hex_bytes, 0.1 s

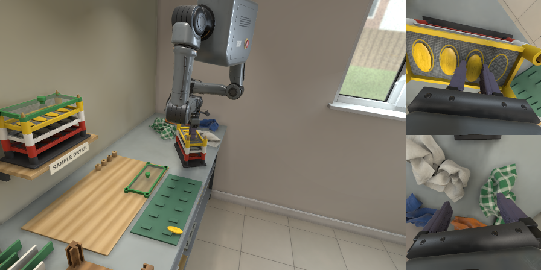R -72 564 1535, 0 100 0, -90 0 -45, 94. L -1 594 1245, 0 100 0, 29 0 -96, 31. Base. Camera 1546, 5 43 90, 99 -11 0

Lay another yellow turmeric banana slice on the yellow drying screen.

80080080080080080000080580482D800800800ADE800800800
